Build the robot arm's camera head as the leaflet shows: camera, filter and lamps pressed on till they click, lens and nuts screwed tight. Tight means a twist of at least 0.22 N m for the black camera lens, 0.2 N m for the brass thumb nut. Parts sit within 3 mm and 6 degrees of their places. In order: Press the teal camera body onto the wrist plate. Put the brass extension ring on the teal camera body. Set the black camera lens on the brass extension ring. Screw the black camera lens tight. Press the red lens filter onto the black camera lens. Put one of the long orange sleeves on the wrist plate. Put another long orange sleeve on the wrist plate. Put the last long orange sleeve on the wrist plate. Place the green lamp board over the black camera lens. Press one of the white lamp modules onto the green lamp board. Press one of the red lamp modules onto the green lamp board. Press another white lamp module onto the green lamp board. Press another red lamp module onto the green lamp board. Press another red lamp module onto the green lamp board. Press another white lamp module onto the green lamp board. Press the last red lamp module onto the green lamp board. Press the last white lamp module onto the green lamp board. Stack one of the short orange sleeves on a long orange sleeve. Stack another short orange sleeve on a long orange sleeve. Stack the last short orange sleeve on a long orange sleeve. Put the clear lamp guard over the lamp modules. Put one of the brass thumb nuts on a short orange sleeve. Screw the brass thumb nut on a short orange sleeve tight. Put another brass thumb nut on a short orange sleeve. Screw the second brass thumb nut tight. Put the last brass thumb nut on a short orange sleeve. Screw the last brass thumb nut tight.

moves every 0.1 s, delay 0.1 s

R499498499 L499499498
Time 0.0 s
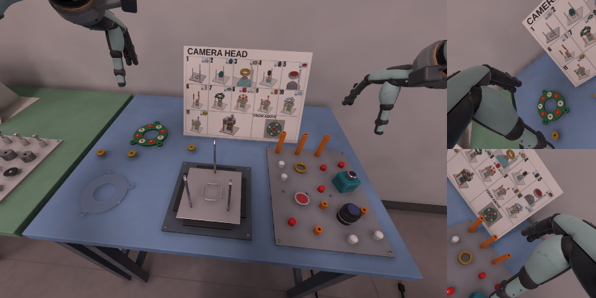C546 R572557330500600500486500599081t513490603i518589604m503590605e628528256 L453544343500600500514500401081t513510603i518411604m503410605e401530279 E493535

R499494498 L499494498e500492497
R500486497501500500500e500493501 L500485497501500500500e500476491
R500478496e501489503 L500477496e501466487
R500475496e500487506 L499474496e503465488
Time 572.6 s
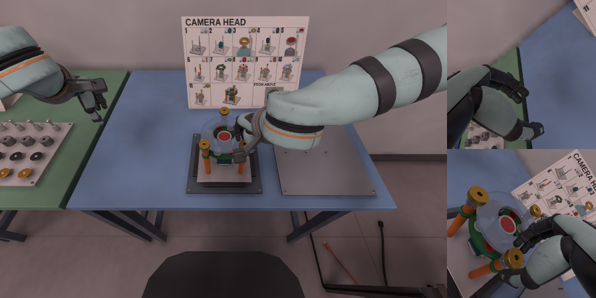C555 R513592316501600501458500591034t513516604i520563606m505562606e592519296 L430579328500600500535500406039t513487605i520435605m505435606e383511260 E500548

hold
Rt500503500i500495500m500497500
Rt500505500i500493500m500494500
R501499499500500500500t500505500i500493499
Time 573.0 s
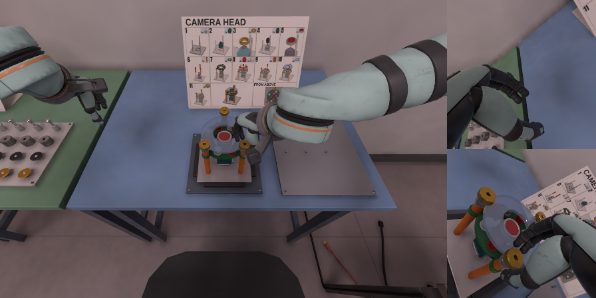C555 R514592316500600501451499587033t513516604i520562606m505562606e595520295 L430579328500600500535500406039t513487605i520435605m505435606e383511260 E500548

Rt500505500i500493499m500494500
Rt500504500i500497500m500494500
Rt500504500i500499500m500494500
Rt500502499i500498499m500498499
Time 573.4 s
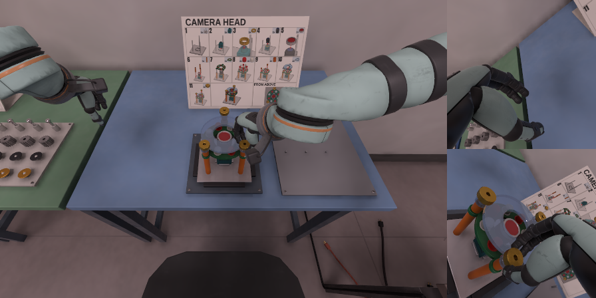C555 R514592316500600501451500587021t513521605i520556606m506555606e595520295 L430579328500600500535500406039t513487605i520435605m505435606e383511260 E500548

Rt500506499i499495499m500497498
R501499499t501510497i499493498m500495497
Rt501507498i499495499m500496498
R501499499500504500500
R500499499500522500500
R500499498500541500500
R500499499500550500500
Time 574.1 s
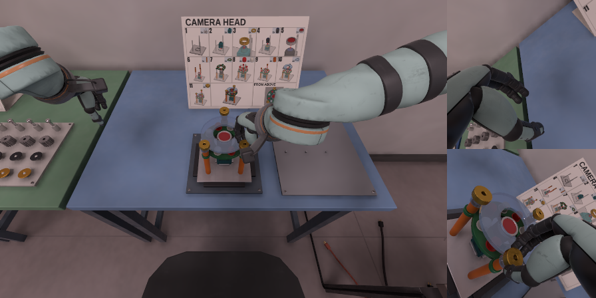C555 R514592316500600500464500593020t513522604i520555606m506555605e591520297 L430579328500600500535501406039t513487605i520435605m505435606e383511260 E500548

R500499499500553500500t501508498
R500499498500553499500t501510498i499495499m499496499
R500499499500552499500t502511498
R501499499500552499500
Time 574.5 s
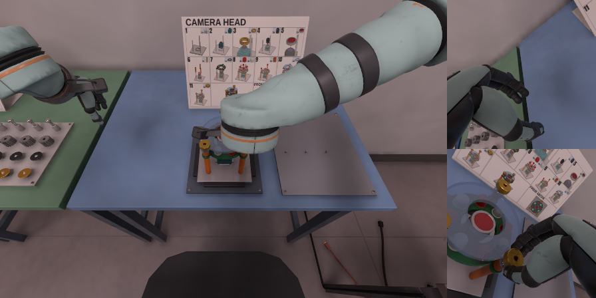C555 R514592316500600500539500592020t512522604i520555605m506555605e571517302 L430579328500600500535500406039t513487605i520435605m505435606e383511260 E500548

R501499499500553499500i500495498
R501499499500553499500m500496498e479516507
R501499499501552500500
R501499499501552500500
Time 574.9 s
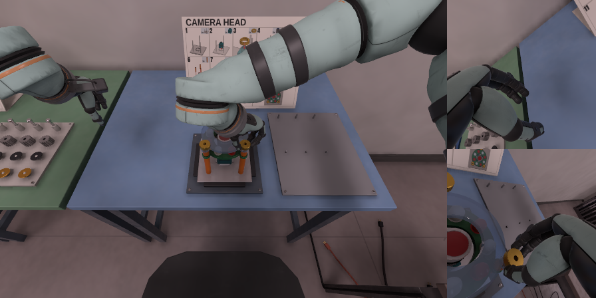C555 R514592316500600499593500536020t512522604i520554605m505554605e559521305 L430580328500600500535500406039t513487605i520435605m505435606e384511260 E500548

R501499499500552500500
R501499499500552500500e505529508
R501499500500553500500
R502499500500552500500e518530505
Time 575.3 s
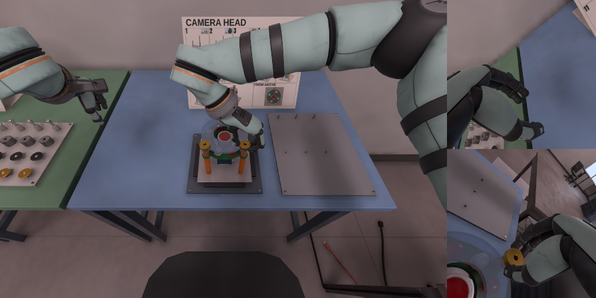C555 R514592316500600500591500458019t512523604i521555605m505555605e559531308 L430580328500600500535500406039t513487605i520435605m505435606e384511260 E500548

R502499499500551500500t504509498i498494499
R502499499500552501500
R502499499500552501500
R502500499500552500500
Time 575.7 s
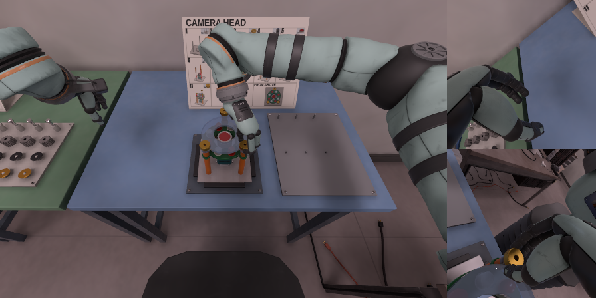C555 R514593316500600500534500406019t512523604i520555605m505555605e569547309 L430580328500600500535500406039t513487605i520435605m505435606e383511260 E500548

R501500499500552500500
R501499499500552500500
R501500499500552501500
R500500499500553501500e519546478
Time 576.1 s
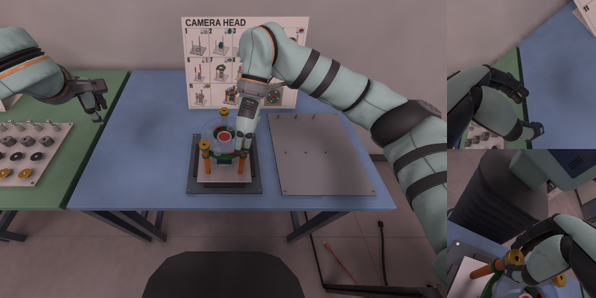C555 R514593316500600500457500410019t512523604i520554605m505555605e582567304 L430580328500600500535500406039t513487605i520435605m505435606e383511260 E500548

R500499500500549501500
R500499501500531501500
Ri499497499m500492498
Rt500507498m500491497
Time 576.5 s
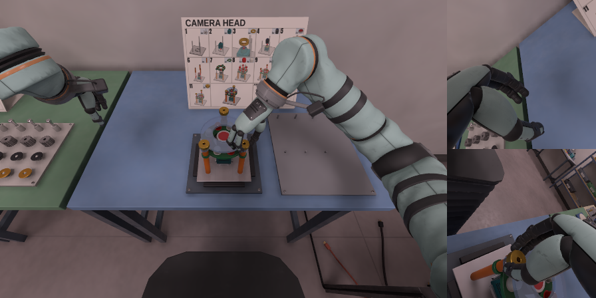C555 R514593316499600500410499455018t515525604i520553605m505557606e588583297 L430579328500600501535501406039t513487605i520435605m505435606e383511261 E500548

hold
hold
Rt499507498
R500499500501501500500
R500499500501509500500
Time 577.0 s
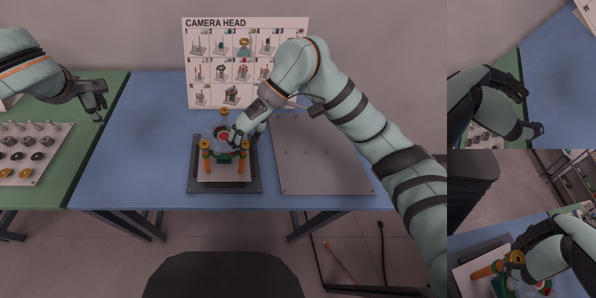C555 R514593316499600500410499457018t515524604i520553605m506557606e589583296 L430580328500600500535501406039t513487605i520435605m505435606e383511261 E500548

R500499501501516500500
R500499501501512500500
hold
hold
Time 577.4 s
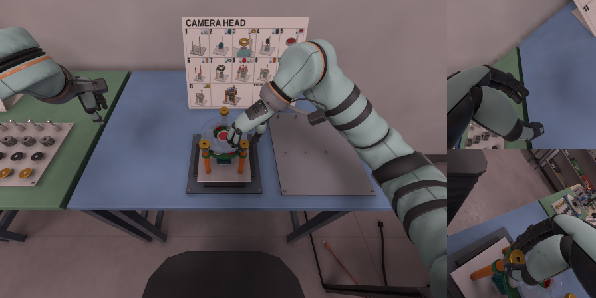C555 R514593316499600500404499472018t513524604i520553605m506557606e590586295 L430580328500600500535501406039t513487605i520435605m505435606e383511261 E500548

Rt501506498i500497499m499494498
Rt500502500i500499500m500498500
Rt500499500i500501500m500501500
Rt500499500i499502500m500501500
Rt500498500i499502500m500502500
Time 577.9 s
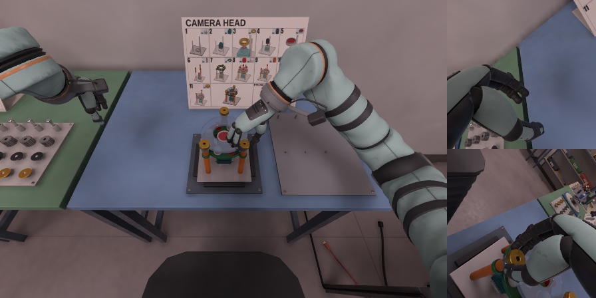C555 R514593316499600500404499473021t513523604i520555605m506558606e590586294 L430580328500600500535500406039t513487605i520435605m505435606e383511261 E500548

Rt500497500i499502500m500502500
Rt500494500i500506500m500505500
R501499498500500500500t500493500i500509499m500506499
hold
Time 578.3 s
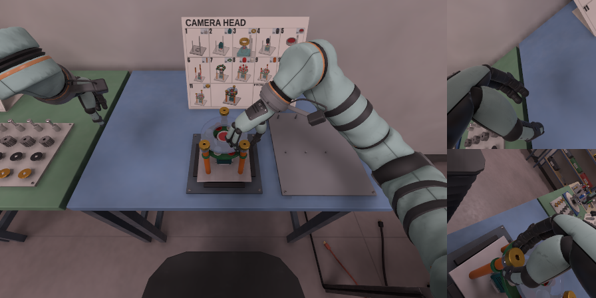C555 R514593316499600500404499473029t513519604i520560606m506562606e590586294 L430580328500600500535500406039t513487605i520435605m505435606e383511260 E500548

Ri500503500
R500498499t500498500m499500500
hold
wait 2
R500499499500478499500
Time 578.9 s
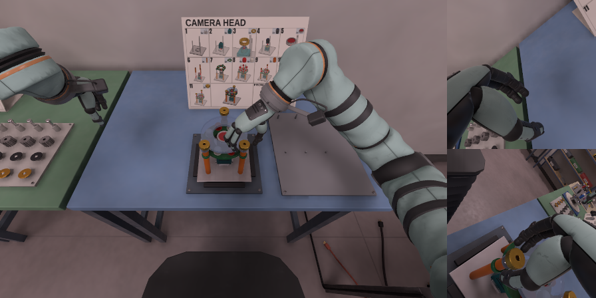C555 R514593316499600500404499473038t513514604i520565605m505564605e590586294 L430580328500600500535500406039t513487605i520435605m505435606e383511260 E500548

R500499499501455499500e488471520
R500498499500448500500
R500498499500448500500
R500498499500448501500
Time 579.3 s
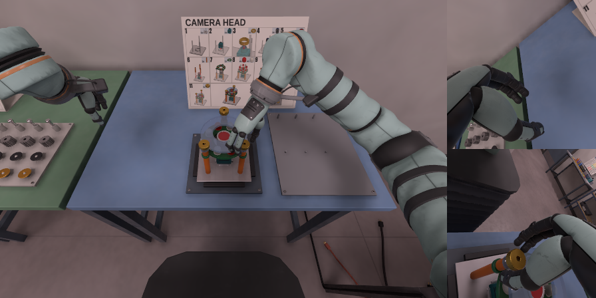C555 R514593316500600500431500428038t513514604i520565605m505564605e585575301 L430580328500600500535500406039t513487605i520435605m505435606e383511260 E500548

R500498499500448501500
R500498499501448500500
R500498499501448500500
R500498498501448500500
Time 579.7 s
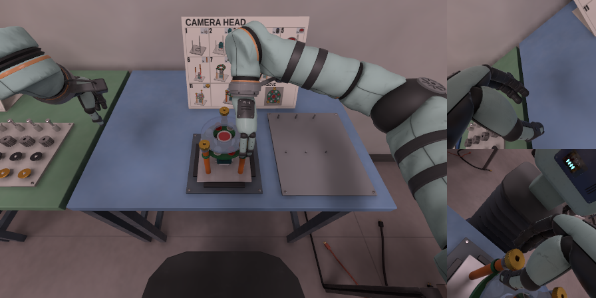C555 R514593316500600500504500400038t513514604i520565605m505564605e574553308 L430580328500600500535500406039t513487605i520435605m505435606e383511260 E500548

R501498499501448500500e468459500
R501498499500447500500
R501499498500447501500
R501499498500448501500
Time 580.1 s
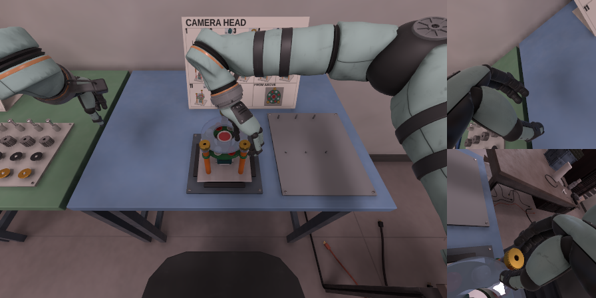C555 R514593316500600500574500433038t513514604i520565605m505564605e561534308 L430580328500600500535500406039t513487605i520435605m505435606e384511260 E500548

R501498499501448500500
R501498499501448500500e497478493
R500498499500448500500
R500499499500448500500
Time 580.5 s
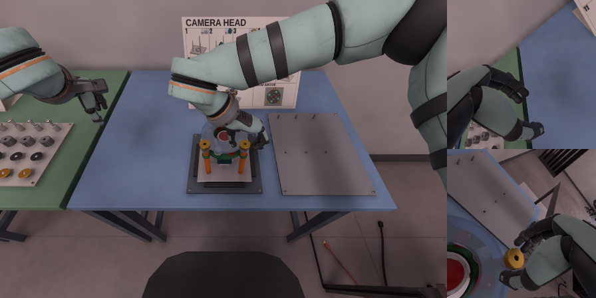C555 R514593316500600500600500507038t513514604i520565605m505564605e557522305 L430580328500600500535500406039t513487605i520435605m505435606e384511260 E500548

R501499499500448501500e520488495
R501498499500449501500
R501498499500449500500
R501498499500448500500
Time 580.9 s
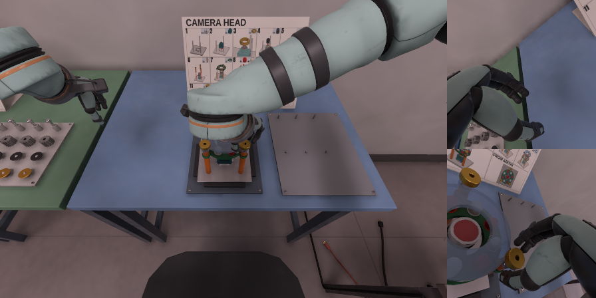C555 R513593316500600500565500576038t513514604i520565605m505564605e564516302 L430580328500600500535500406039t513487605i520435605m505435606e384511260 E500548

R501498499500449501500e546503492
R501499499499449501500
R502499499500452501500
R502499500500471501500
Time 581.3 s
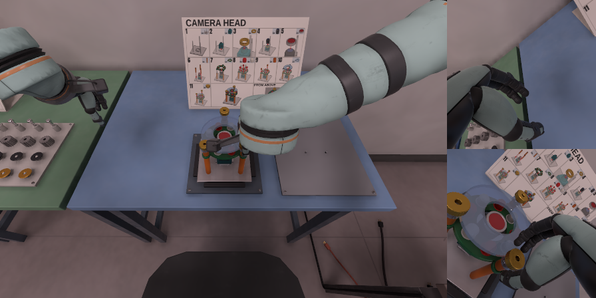C555 R513593316501600499490501599038t513514604i520565605m505564605e582516299 L430580328500600500535500406039t513487605i520435605m505435606e383511260 E500548

R501498500500491501500
hold
hold
hold
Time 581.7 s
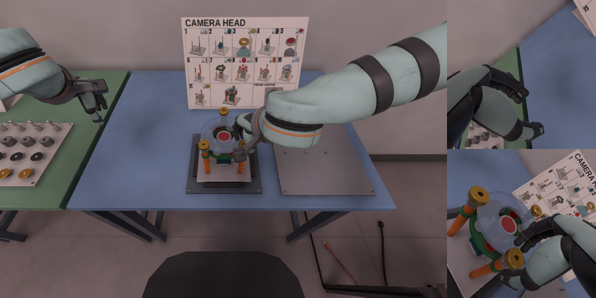C555 R513593316501600500464500593038t513514604i520565605m505564605e590518297 L430580328500600500535500406039t513487605i520435605m505435606e383511260 E500548

hold
R502500500
R502501500
hold
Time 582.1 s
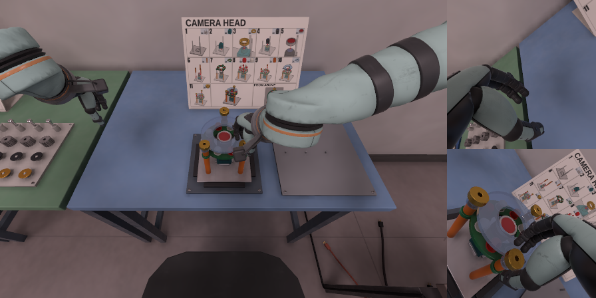C555 R513593316500600500465500594038t513514604i520565605m505564605e590518297 L430580328500600500535500406039t513487605i520435605m505435606e383511260 E500548

hold
Rt500503500i500497500m500497500
R501499499t500505500i500495500m500495500
Ri500495500m500495500
Rt500504500i500495500m500495500
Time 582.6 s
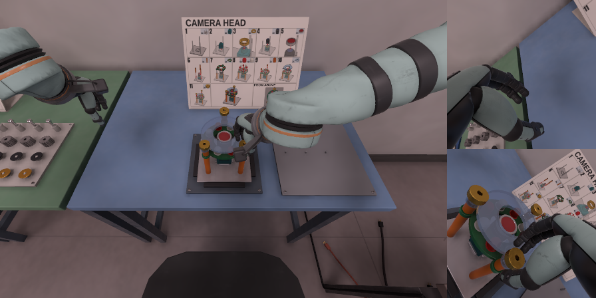C555 R514593317500600500465500594033t513516604i520562605m505562605e590518297 L430580328500600500535500406039t513487605i520435605m505435606e383511260 E500548

Rt500503500i500495500m500495500
Rt500503500i500495500m500495500
Rt500503500i500495500m500495500
Rt500504500m500495500
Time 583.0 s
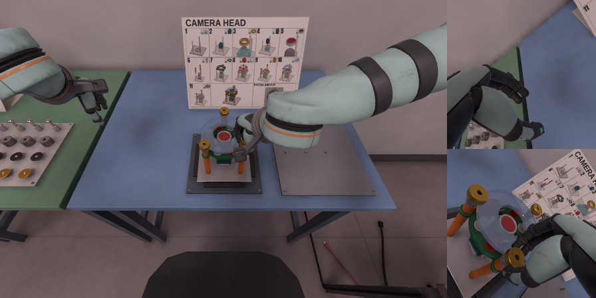C555 R514594317500600500465500594023t513520604i520556605m505556605e590518297 L430580328500600500535500406039t513487605i520435605m505435606e383511260 E500548

Rt500504499i500497499m500498499
Rt501516495i499492497m500493496
Rt502522492i498489496m500490495
Rt502521493
R500498499t502521493i498488496m500490496
hold
Rt503521493m499490496
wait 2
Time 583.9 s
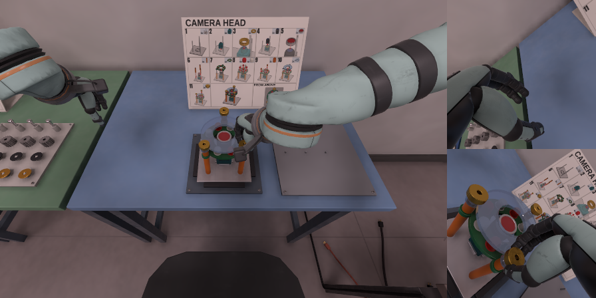C555 R514594317500600500465500594018t512523604i520554605m506553605e590518297 L430580328500600500535500406039t513487605i520435605m505435606e383511260 E500548

hold
Rt502516495i499491497m500493497
Rt501506499i500497499m500498499
Rt500499500i500501500m500501500
Rt500499500i500501500m500501500
Rt500498500i500502500m500502500
Rt500498500i500502500m500502500
Rt500495500i500506500m500507500
Rm500507500
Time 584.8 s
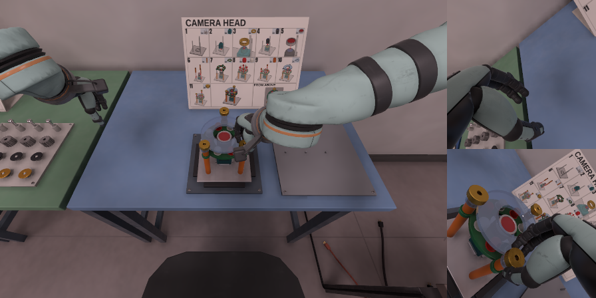C555 R513593317500600500465500594025t512519604i520557605m505556605e590518297 L430580328500600500535500406039t513487605i520435605m505435606e383511260 E500548

Rt500497500
Ri500502500m501502500
hold
hold
R500499499
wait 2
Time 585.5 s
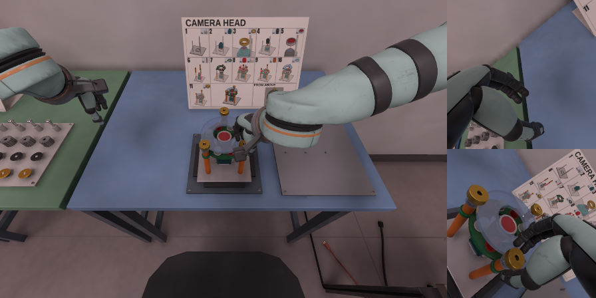C555 R513594317500600500465500594034t512516604i520562605m506562605e590518297 L430580328500600500535500406039t513487605i520435605m505435606e383511260 E500548

Rt501503500i500497500m500498500
Rt501505500i500495500m500496500
Ri500495500m500496500
Rt500504500i500495500m500496500
Rt500504500i500495500m500496500
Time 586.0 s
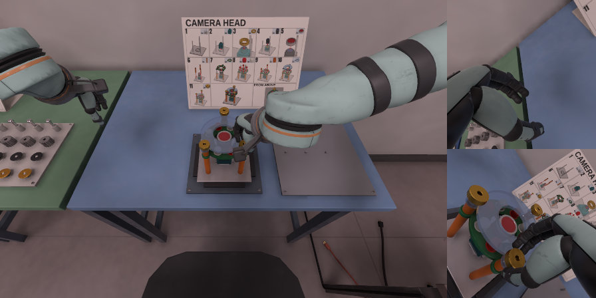C555 R513594317500600500465500594027t513519604i520558605m506559605e590518297 L430580328500600500535500406039t513487605i520435605m505435606e383511260 E500548

Rt500499500i500495500m500496500
Ri500495500m500496500
Ri500500499m500495500
Rt500502500i500498499m499500500
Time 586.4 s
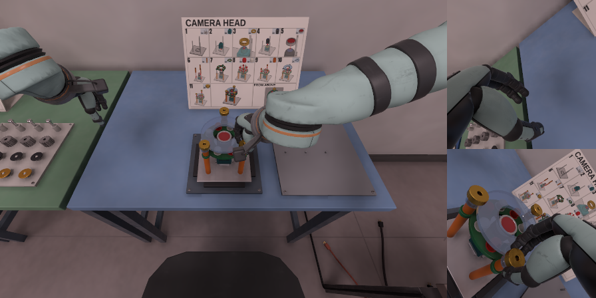C555 R513593317500600500465500594023t513519604i520554606m506555605e590518297 L430580328500600500535500406039t513487605i520435605m505435606e383511260 E500548

Rt501514497i499493498m499495498
Rt502525492i498487496m499490495
Rt502523493
Ri498487496m500489495
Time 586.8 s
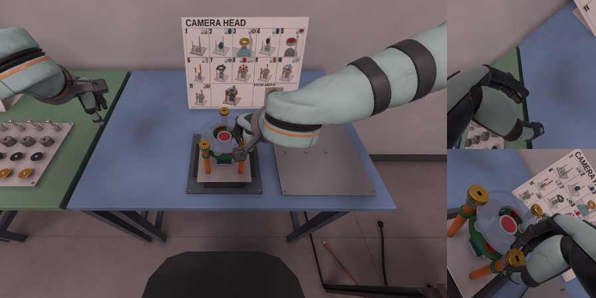C555 R513594317500600500465500594019t513522604i521553605m505553605e590518297 L430580328500600500535500406039t513487605i520435605m505435606e383511260 E500548

hold
Rm500490496
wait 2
R501498498500508500500
R501498499500516500500
R500499499500512500500t505523492i496487495m500489495
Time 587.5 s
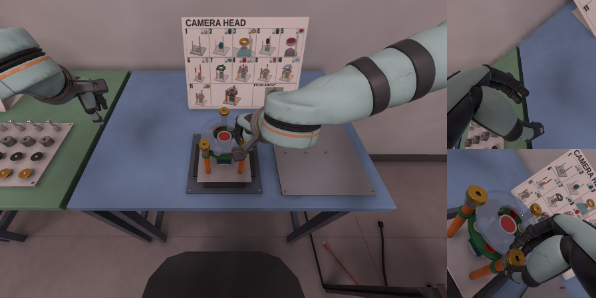C555 R513593317500600500470500595018t511522604i521552605m505553605e588518297 L430580328500600500535500406039t513487605i520435605m505435606e383511260 E500548

Rt505522493i497488496m500490496
hold
Rt505524491i498488495m499489495
R501498498500501500500
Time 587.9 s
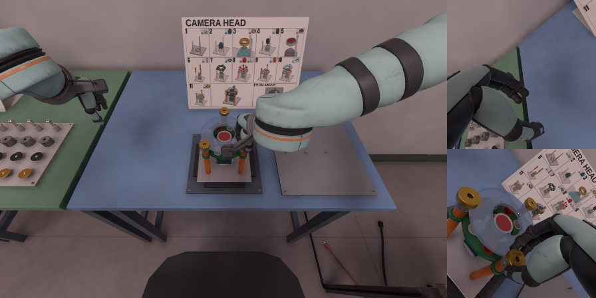C555 R513594317500600500480500598018t512522604i521552605m506553605e586518298 L430580328500600500535500406039t513487605i520435605m505435606e383511260 E500548

R501498498500509500500t504525491i497487495
R501499499500515500500t504524491m499488495
R500499499500511500500
R501498499t507527489i496485494m499487494
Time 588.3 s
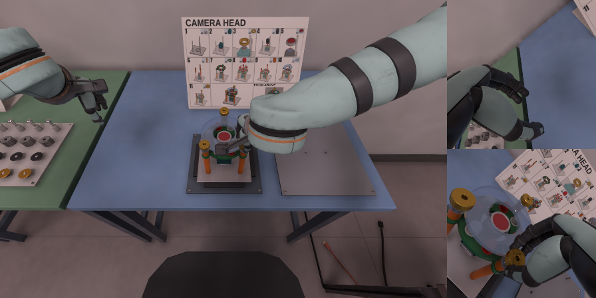C555 R513594317500600499492501600017t511523604i521552605m505553605e583517299 L430580328500600500535500406039t513487605i520435605m505435606e383511260 E500548

Rt508530488i496484494m500485493
hold
R502499499500501500500t508530487i497484493
R501499499500505500500
R501498499500509500500
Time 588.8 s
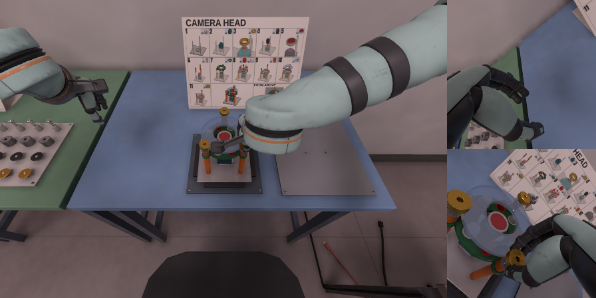C555 R513594317500600499495501600017t511522604i520552605m506553605e582517299 L430580328500600500535500406039t513487605i520435605m505435606e383511260 E500548

R501498499501507500500
hold
hold
hold
